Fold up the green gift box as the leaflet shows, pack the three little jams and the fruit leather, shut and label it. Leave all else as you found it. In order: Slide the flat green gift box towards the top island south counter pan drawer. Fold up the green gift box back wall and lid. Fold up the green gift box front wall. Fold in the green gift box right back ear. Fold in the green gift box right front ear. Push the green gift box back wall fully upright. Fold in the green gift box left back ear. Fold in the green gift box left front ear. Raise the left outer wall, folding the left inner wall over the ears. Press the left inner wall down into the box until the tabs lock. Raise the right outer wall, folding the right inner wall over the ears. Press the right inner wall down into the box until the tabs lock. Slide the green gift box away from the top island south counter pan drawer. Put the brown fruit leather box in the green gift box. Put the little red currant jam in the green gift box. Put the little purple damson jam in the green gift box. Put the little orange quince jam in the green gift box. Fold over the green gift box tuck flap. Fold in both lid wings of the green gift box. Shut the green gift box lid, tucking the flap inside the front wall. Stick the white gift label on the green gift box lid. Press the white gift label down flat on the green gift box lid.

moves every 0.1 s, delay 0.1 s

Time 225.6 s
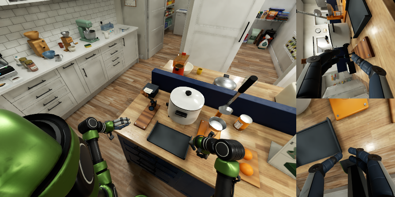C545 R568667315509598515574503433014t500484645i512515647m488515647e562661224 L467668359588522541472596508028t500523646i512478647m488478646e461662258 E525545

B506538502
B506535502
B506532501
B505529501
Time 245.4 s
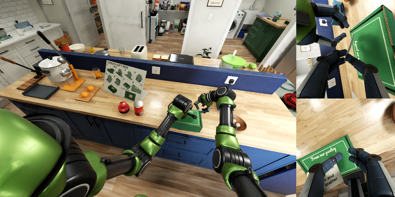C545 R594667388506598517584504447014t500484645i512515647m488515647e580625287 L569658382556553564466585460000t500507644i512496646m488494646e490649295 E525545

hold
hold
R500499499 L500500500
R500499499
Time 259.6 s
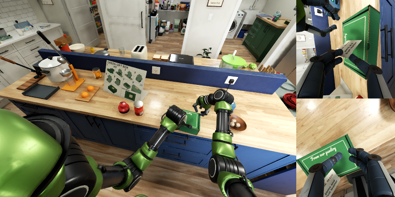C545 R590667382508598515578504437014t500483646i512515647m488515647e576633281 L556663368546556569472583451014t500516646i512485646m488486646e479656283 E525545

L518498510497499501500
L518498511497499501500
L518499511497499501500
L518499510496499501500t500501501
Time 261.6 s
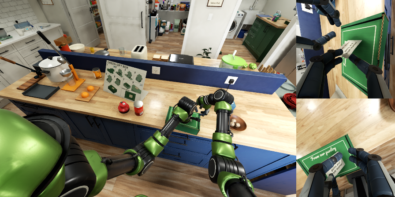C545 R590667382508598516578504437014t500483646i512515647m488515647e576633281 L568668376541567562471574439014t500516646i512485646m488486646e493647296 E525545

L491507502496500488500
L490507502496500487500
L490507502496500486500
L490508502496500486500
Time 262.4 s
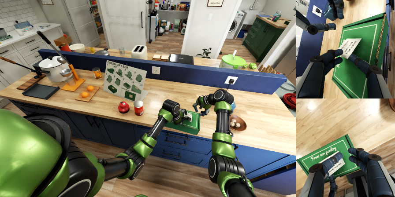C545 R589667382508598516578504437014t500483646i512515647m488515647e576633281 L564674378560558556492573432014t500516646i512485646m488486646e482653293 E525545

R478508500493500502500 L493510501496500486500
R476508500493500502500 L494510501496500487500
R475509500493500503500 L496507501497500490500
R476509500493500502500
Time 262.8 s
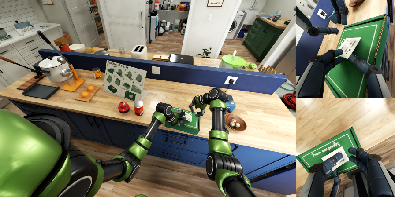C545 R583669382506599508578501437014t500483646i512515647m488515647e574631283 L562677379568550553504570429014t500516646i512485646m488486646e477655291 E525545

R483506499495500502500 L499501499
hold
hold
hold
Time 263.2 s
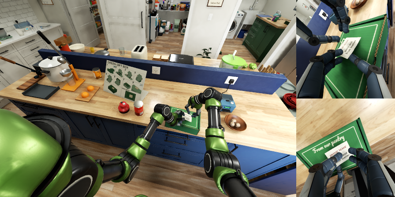C545 R577672382504600503578499437014t500483646i512515647m488515647e572630285 L562678379570548553506570428014t500516646i512485646m488486646e476655290 E525545

hold
R500499499
hold
L501499498
hold
Lt500499499
hold
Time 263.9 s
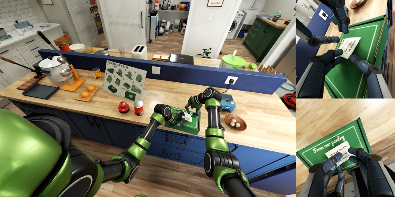C545 R577672382504600503578499437014t500483646i512515647m488515647e572629285 L562678379570548553506570428014t500516646i512485646m488486646e476655290 E525545

hold
hold
R495505500498500500500
R491510500497500501500 Lt500501501
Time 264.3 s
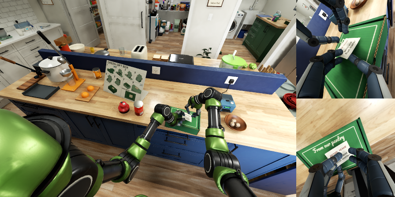C545 R577672382504600503578499437014t500483646i512515647m488515647e572629285 L562678379570548553506570428013t500515645i512485646m488486646e476655290 E525545

R490513500497500501500
R493513500
R496512500
R498511499
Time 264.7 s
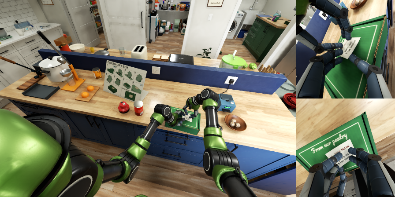C545 R574676382503600500578497437014t500483646i512515647m488515647e571628286 L562678379570548553506570428014t500516646i512485646m488486646e476655290 E525545

R499510499
R500508499500500500500
R500508499
R500507499
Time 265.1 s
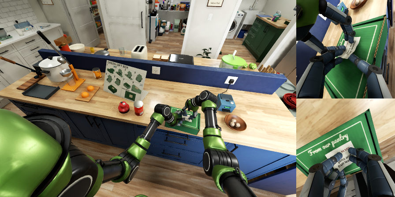C545 R574680383503600499578497437014t500483646i512515647m488515647e571628286 L562678379570548553506570428014t500516646i512485646m488486646e476655290 E525545

R500506498
hold
Lt500498499
hold
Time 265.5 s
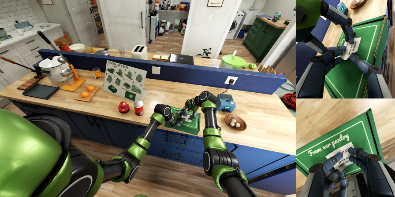C545 R574680383503600500578498437013t500485645i512515647m488515647e571628287 L562678379570548553506570429015t500517646i512485646m488486646e476655290 E525545

hold
L499499498t500498499
L498498496
Rt500498501 L497498494
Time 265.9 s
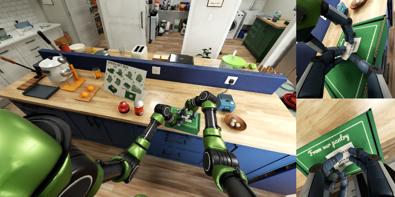C545 R574680383502600500578498437013t500485645i512515647m488515647e571628287 L562678379570548553506570428015t500517646i512485646m488486646e476655290 E525545

L496497492t500497499
L496497491
Rt500497502 L496498490t500496498
L495498490t500495498
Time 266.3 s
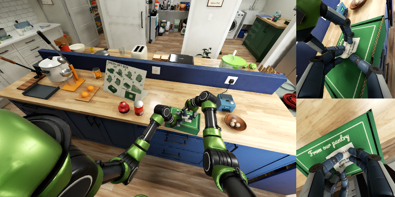C545 R574680383502600500578498437012t500485645i512515647m488515647e571628286 L561678377570548553506570429016t500518646i512485646m488486646e475656289 E525545

Rt500496502 L495498490t500496498
Rt500496502 Lt500501500
Rt500496502 Lt500502501
hold
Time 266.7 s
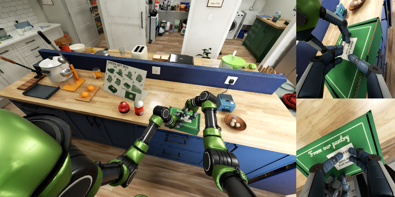C545 R574680383503600500578498437013t500485645i512515647m488515647e571628287 L560677375570548553506570429012t500515645i512485646m488486646e474657287 E525545

Rt500495502
hold
hold
Rt500494502
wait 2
Rt500494502 L500500500
hold
Rt500494502
hold
Rt500493502
hold
R500500499 L498498497
R500490499 L494496491
R497485500 L489494485500498500500
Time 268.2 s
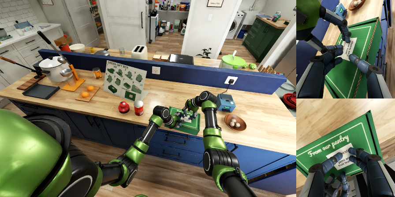C545 R574680383503600500578498437015t500483645i512515647m488515647e571628287 L560677374570548553506570428014t500516646i512485646m488486646e474657287 E525545

R491483502t500498501 L487494481500495501500
R486489502t500504499 L486493478500487500500
R483498503 L486495476500476500500
R486508503t500504499 L487497475500467498500
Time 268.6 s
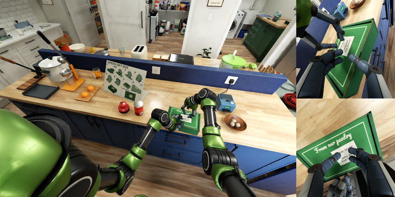C545 R571676383503600499578497437017t500481647i512515647m488515647e570628287 L555676368564549559512569429014t500516646i512485646m488486646e470659280 E525545

R492517502 L487498474500463495500
R497518500 L487499475501462490500
R499512499 L487499475501463486500
R500506499 L487499475501465481500
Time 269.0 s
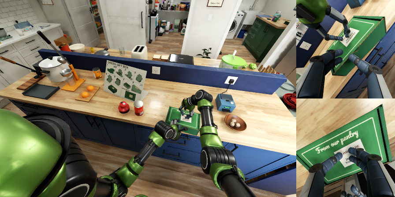C545 R569680385503600499578498437014t500484645i512515647m488515647e568627288 L551675361537546581544568441014t500516646i512485646m488485646e464661269 E525545

Rt500499500 L487499476501468477500
R501500498 L487500477501472473500
R501490498 L487500478501476469500
R500484495t500498501 L489500482500483472500
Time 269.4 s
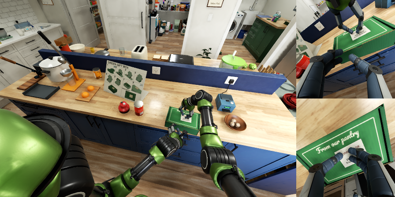C545 R569680385503600500578498437013t500485645i512515647m488515647e569627289 L546675354516537591578552465014t500516646i512485646m488485646e455662260 E525545

R498483491 L493499488500491482500
R496490487t500500501
R495499485t500501500
R496509488t500501500
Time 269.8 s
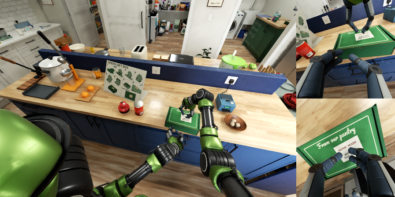C545 R568676382503600500578497437015t500483646i512515647m488515647e568629287 L544674350513534593591534475014t500516646i512485646m488485646e448661256 E525545

R498517492
R499517496
R499512498 L500500499
hold
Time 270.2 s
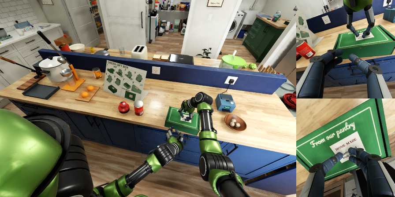C545 R567680380503600500578498437013t500485645i512515647m488515647e567632284 L543675350513534593590534475014t500516646i512485646m488485646e448661256 E525545

Rt500498500
R501499497
R501490497t500497501
R500483495
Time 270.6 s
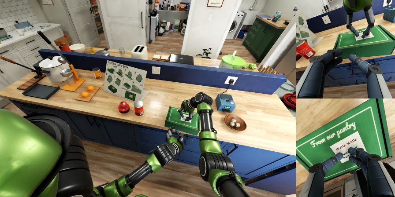C545 R567680380503600500578498437013t500485645i512515647m488515647e567632284 L544675350513534593590534475014t500516646i512485646m488485646e448661256 E525545

R497482492
R496489487t500501500
R495499485t500501500
R496509487
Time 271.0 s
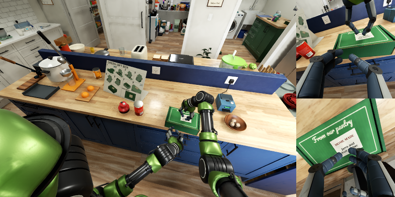C545 R566676378503600500578498437014t500484646i512515647m488515647e567634282 L543675350513534593590534475014t500516646i512485646m488485646e448661256 E525545

R498517492
R499518496
R500512498
hold
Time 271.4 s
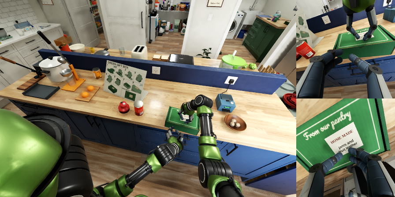C545 R566680375503600499578498437013t500485645i512515647m488515647e566637280 L544675350513534593590534475014t500516646i512485646m488485646e448661256 E525545

hold
R501499499t500498501
R501489499
R503483498
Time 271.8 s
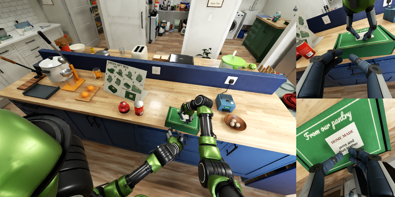C545 R566680376503600500578498437013t500485645i512515647m488515647e567637280 L544675350513534593590534475014t500516646i512485646m488485646e449661256 E525545

R507482496
R511489494
R513499493
R512509495
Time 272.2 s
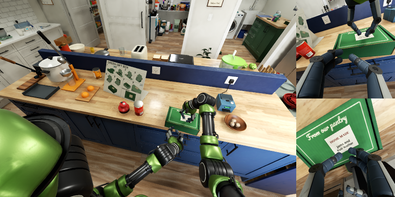C545 R568676374503600499578497437014t500484646i512515647m488515647e567636280 L544675350513534593590534475014t500516646i512485646m488485646e448661256 E525545

R508517497
R504518498
hold
hold
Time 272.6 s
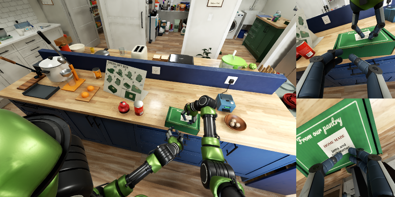C545 R571680374503600499578498437014t500484645i512515647m488515647e568637279 L543675350513534593590534475014t500516646i512485646m488485646e448661256 E525545

R500504498t500499500
R500499498
R500489498
R503481500501500499500t500499501
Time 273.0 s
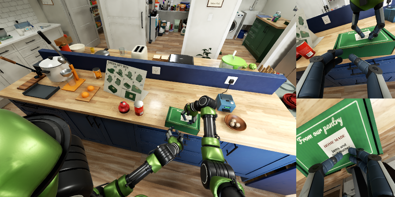C545 R571680374503600500578498437014t500484645i512515647m488515647e569637279 L544675350513534593590534475014t500516646i512485646m488485646e448661256 E525545

R508474504504500499500
R513474507506500498500
R517475509507500498500t500501500
R518477510507500497500
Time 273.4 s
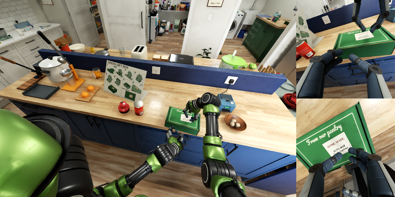C545 R574673375504600504578499437015t500483646i512515647m488515647e569637279 L544675350513534593590534475014t500516646i512485646m488485646e448661256 E525545

R518478510507500497500
R515482508506500498500
R509488504
hold
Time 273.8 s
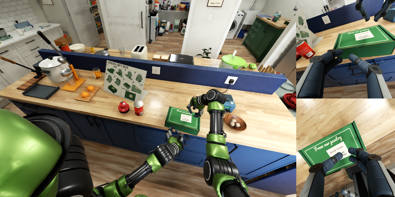C545 R579666379507599512578502437014t500484646i512515647m488515647e571635280 L543675350513534593590534475014t500516646i512485646m488485646e448661256 E525545

hold
hold
R500499499
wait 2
R504495492t500492500i500508500m500508500 L511508497502500499500
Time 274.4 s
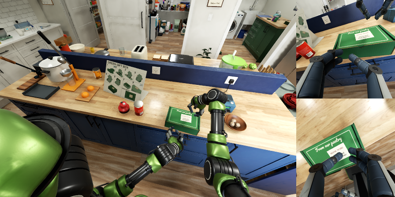C545 R580665380507599512578503437014t500484646i512515647m488515647e572635280 L543675350513534593590534475014t500516646i512485646m488485646e448661256 E525545

R508491486t500483500i500517500m500516500 L522516495504501499500
R512488481t500476500i500524500m500523500 L531523496505503499500
R513487479t500474500i500526500m500526500 L534524500506504499500
R513487478i500519500 L533525506506504499500
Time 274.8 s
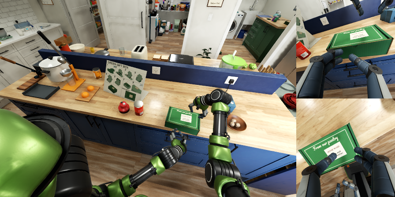C545 R583663375507599513578503437051t500465646i512533647m488533647e573636279 L551680349515530594590535475014t500516646i512485646m488485646e451661258 E525545

R513487479 L531524512507504498500
R513487479 L524520515506503498500
R513487479 L516515517504502499500
R512486479 L510509517503501500500
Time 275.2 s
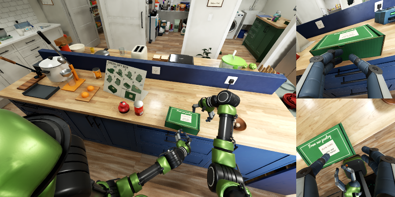C545 R587658369507599513578503437079t500451646i512548647m488547647e575639275 L560688354519523596590535474014t500516646i512485646m488485646e458662262 E525545

R513486478 L507506516502501500500
R512487479 L506503515
R513487479 L504501515
R512487479 L503500515
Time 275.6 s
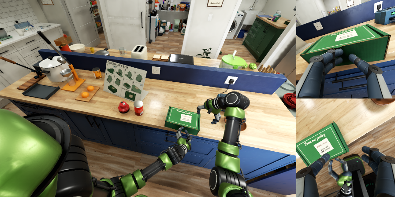C545 R592654362507599513578503437079t500451646i512548647m488547647e577641272 L563690360520520596590536474014t500516646i512485646m488485646e463661265 E525545

R512487480 L503499515
R508491486 L503499515
R504495492 L502499515
L502499514i500499501
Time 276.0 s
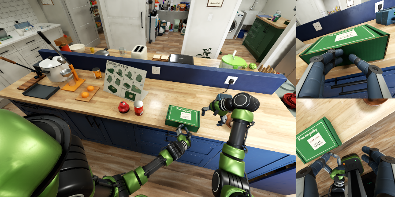C545 R596650356507599513578503437079t500451646i512548647m488547647e579642270 L564690365520521596590536474013t500516646i512486646m488485646e466661268 E525545

L502499514
hold
L501499505i500498501
hold
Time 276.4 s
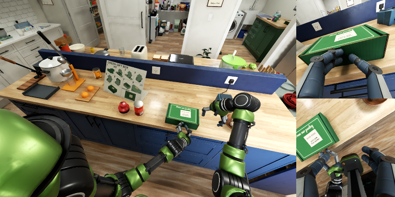C545 R596650356507599512578503437079t500451646i512548647m488547647e579642270 L565690369520521596590536474013t500516646i512486647m488485646e468661270 E525545

hold
hold
L498498491t500502500i500496500m500497500
L496497483t500511500i500486500m500489500
L494495476t500519500i500480500m500481500
